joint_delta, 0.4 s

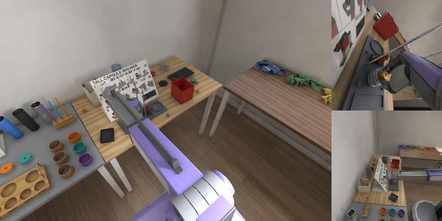R joints -2 78 274 -40 -104 102, 716 -99 75, -28 -7 -96, -26 -96 15, 21, tips 12 29 121, 24 65 123, 7 65 123, -8 28 66, -17 31 58. Torso joints 717. Base. Camera 22 129 894, 55 -36 -75, -55 -84 0

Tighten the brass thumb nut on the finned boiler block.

R516503529550424587485t507511497i499495499m500495498r499501498l501500499 B500500500
